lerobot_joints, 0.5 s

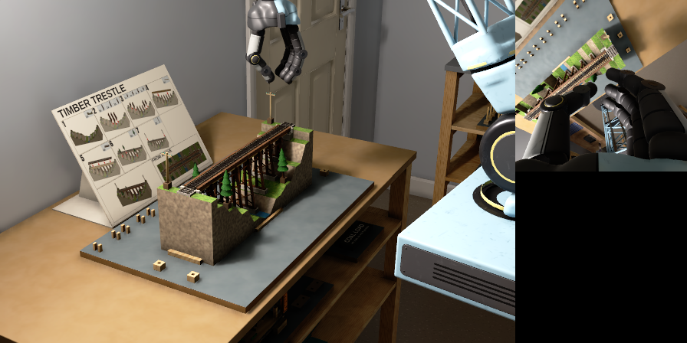R joints -4 28 -24 93 7 62 102, 711 -173 324, -5 -7 -100, -54 -84 9, 12, tips 0 -19 176, 30 16 178, 0 17 178, -30 16 178. Torso joints 582. Base. Camera -278 1166 834, 56 -72 -42, -79 -61 -1
{"j1.pos": -4.4, "j2.pos": 27.9, "j3.pos": -23.8, "j4.pos": 93.4, "j5.pos": 6.9, "j6.pos": 62.2, "j7.pos": 102.3, "grip.pos": 8, "thumb_x.pos": 0.0, "thumb_y.pos": -19.1, "thumb_z.pos": 176.1, "index_x.pos": 30.3, "index_y.pos": 16.4, "index_z.pos": 178.2, "middle_x.pos": 0.0, "middle_y.pos": 16.7, "middle_z.pos": 178.2, "ring_x.pos": -30.3, "ring_y.pos": 16.3, "ring_z.pos": 178.1, "t1.pos": 581.8, "forward.pos": 0.0, "left.pos": 0.0, "turn_left.pos": 0.0}

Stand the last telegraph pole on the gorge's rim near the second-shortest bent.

{"j1.pos": -7.4, "j2.pos": 25.7, "j3.pos": -25.9, "j4.pos": 97.0, "j5.pos": 8.2, "j6.pos": 61.6, "j7.pos": 112.5, "grip.pos": 9, "thumb_x.pos": 0.0, "thumb_y.pos": -19.8, "thumb_z.pos": 176.1, "index_x.pos": 30.3, "index_y.pos": 16.7, "index_z.pos": 178.3, "middle_x.pos": 0.0, "middle_y.pos": 16.8, "middle_z.pos": 178.1, "ring_x.pos": -30.3, "ring_y.pos": 16.7, "ring_z.pos": 178.3, "t1.pos": 581.8, "forward.pos": 0.0, "left.pos": 0.0, "turn_left.pos": 0.0}
